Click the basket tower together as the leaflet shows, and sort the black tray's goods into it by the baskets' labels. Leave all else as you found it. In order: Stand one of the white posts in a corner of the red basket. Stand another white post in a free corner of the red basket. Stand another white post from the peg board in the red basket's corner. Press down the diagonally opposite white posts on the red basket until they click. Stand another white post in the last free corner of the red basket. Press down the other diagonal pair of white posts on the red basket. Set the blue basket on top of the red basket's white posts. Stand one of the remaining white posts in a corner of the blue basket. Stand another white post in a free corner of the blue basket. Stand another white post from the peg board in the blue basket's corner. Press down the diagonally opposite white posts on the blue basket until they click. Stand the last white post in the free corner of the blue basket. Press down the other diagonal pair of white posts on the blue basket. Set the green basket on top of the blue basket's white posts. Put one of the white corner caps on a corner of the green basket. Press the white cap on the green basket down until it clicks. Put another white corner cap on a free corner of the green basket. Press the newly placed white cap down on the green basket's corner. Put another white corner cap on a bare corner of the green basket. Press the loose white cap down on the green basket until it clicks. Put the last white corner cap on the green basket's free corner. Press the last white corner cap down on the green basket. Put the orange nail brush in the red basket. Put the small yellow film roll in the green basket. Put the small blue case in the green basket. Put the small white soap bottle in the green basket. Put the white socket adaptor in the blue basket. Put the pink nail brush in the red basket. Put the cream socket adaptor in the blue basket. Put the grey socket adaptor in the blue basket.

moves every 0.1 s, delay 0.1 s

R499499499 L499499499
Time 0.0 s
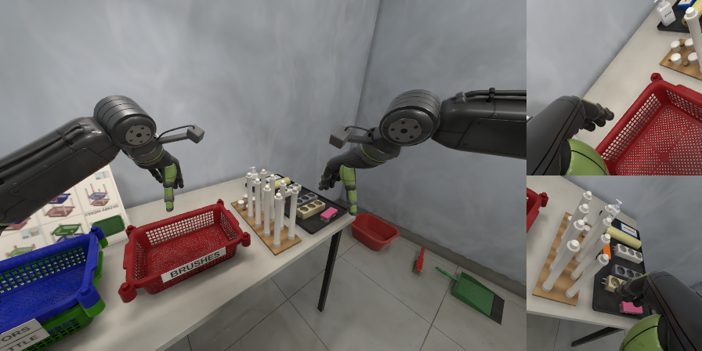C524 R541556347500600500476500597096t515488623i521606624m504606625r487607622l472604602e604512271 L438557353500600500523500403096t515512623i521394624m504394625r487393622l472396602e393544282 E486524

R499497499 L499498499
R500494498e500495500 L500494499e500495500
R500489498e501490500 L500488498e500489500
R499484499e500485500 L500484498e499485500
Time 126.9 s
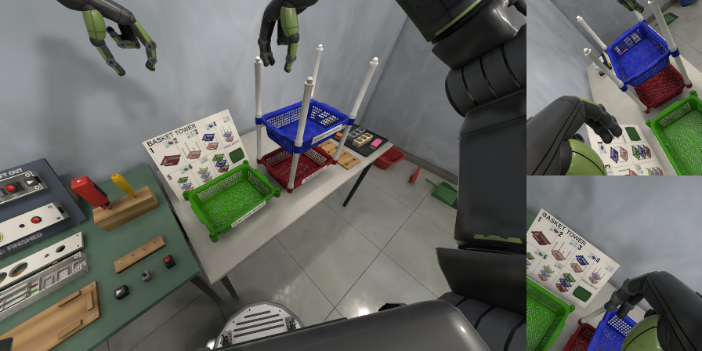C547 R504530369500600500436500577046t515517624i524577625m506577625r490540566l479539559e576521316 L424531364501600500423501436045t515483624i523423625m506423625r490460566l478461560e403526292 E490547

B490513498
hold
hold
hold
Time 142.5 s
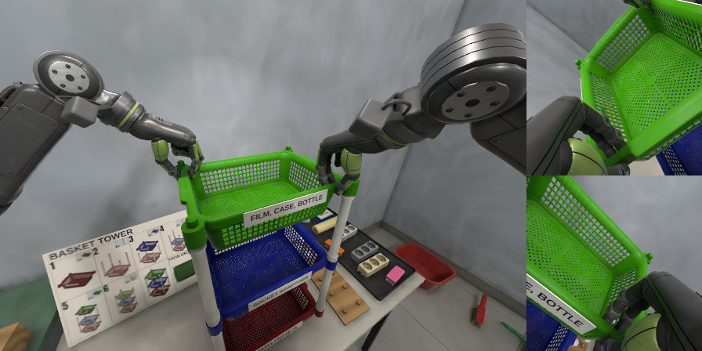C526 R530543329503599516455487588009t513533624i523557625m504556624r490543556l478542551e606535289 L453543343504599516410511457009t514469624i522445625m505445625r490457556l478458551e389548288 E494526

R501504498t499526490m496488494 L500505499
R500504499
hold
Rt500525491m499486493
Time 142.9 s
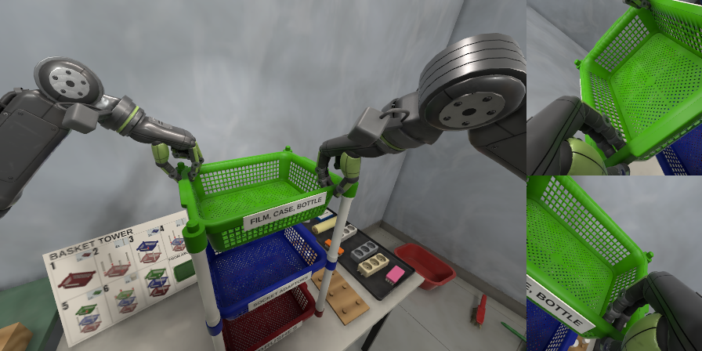C526 R530544329503599517455486588009t513533624i523557625m506556624r490543556l478542551e606536289 L453544343504598517411511457010t514470624i522445625m505445624r490457556l478458551e388549288 E494526

Rt500518494i499491496m500490494 Lt501482494i499507497m500512493
Rt500505499i500497499m500497499 Lt500495498i500502499m500504498
Rt500499500i500501500m500501500 L500504500t500501500i500499500m500499500
R501503499t500497500i499503500m500503500 Lt500503500i500497500m500497500
Rt500495500i500506500m500505500 Lt500505500i500494500m500493500
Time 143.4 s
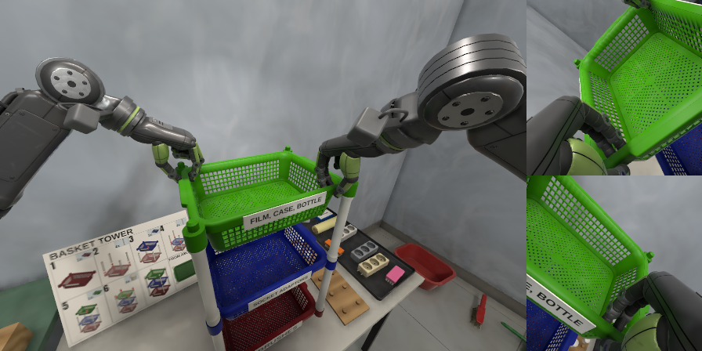C526 R530544329503599517455487588012t513531624i523558625m505558624r490543556l478542551e606536289 L453544343504599517411511457012t513471624i522444625m505444624r490457556l478458551e388549288 E494526

Rt501482500i501520500m500520501r500499502l500498504 Lt501514500i501480500m500481500r500502503l500501501
R500498498t501480500i500524500m500524501r500498506l500499503 L500498498t501512500i501482500m501482500r500502506l501502505
R500492498t501485500i500517500m501518501r500499504l501498506e499494498 L500492497t501505501i501489501m501489501r500501505l500502504e500493499
R500485498t501494500r500499506l501499504 L500484497r500500503l501501506
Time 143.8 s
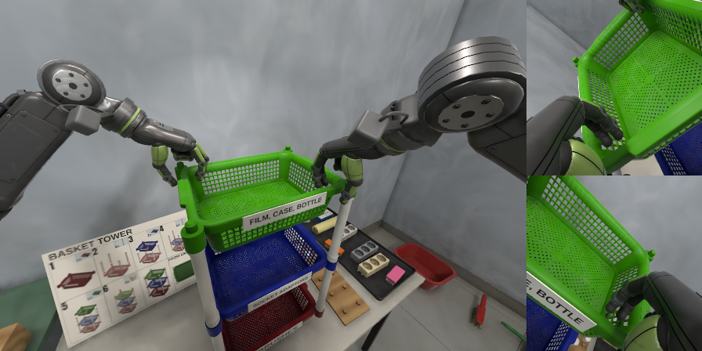C526 R530545329503599516455487588050t514514624i524580625m506579625r490541560l478540554e606536288 L452545343504599516411510456043t514483624i523426625m505426624r490459560l478460554e388549287 E494526

R499475498r500499505l501499504 L500475498r500500502
R502469499r500498503 L500470498r500500502l501500504
R511468502499499500500r500500502 L495472494500499499500r500500502l500500502
R523473506r500500501l500500501 L490477488500498497500r500500502
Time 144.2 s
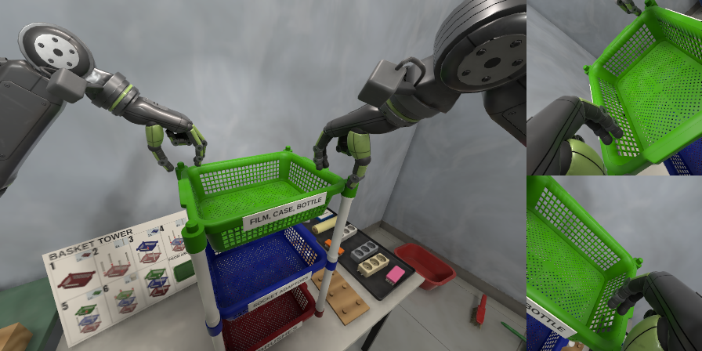C526 R531534329503599516455487588057t515511624i524583625m506583625r490540565l479539559e604531288 L452534342504599516411511456041t515482625i523426626m506425625r490459563l479461559e391543288 E494526

R538487512498499500500 L483485480501498497500r500500502
R548504517497499500500r500500501 L478492472500498497500
R546524520497499500500 L474496468500498496500r500501501
R538538521498499501500e523529482 L472498467500498496500
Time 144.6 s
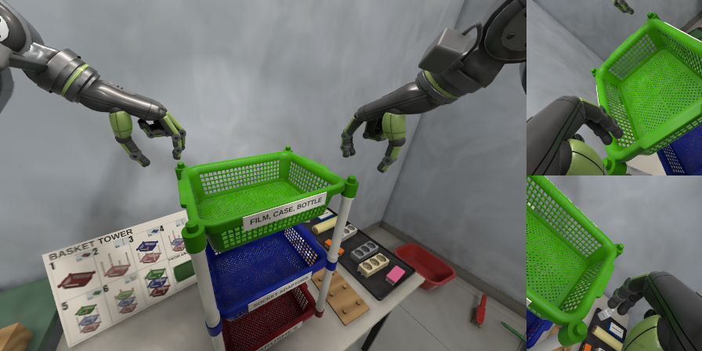C526 R549532336502599512453490588057t515511624i524583625m506583625r490540566l478539560e609535285 L444528333508598517413515454041t515481625i523426626m506425625r490459565l479461559e386542283 E494526

R530547521498499501500e520528482 L471498466500498496500
R523551520498499500500e516526484 L471496466499498496500
R517554518498499500500 L471493467499498496500
R515556517498499500500 L471491467499497496500
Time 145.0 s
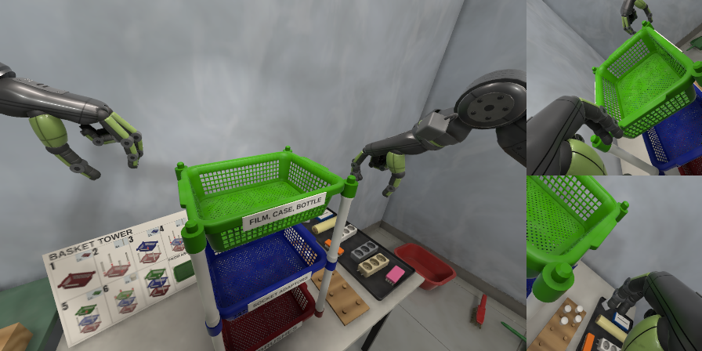C526 R562554345502600509452493587057t515511624i524583625m506583625r490540566l478539560e617547277 L431527319514598517416521451041t515481625i523426626m506425625r490460566l479461559e375546272 E494526

R513556517498499500500 L471491467500497496500
R511557516498499501500 L471492466500498496500
R510557515498499501500 L472494467499498496500e487504470
R510557515498499500500 L473495468499498497500e488504468
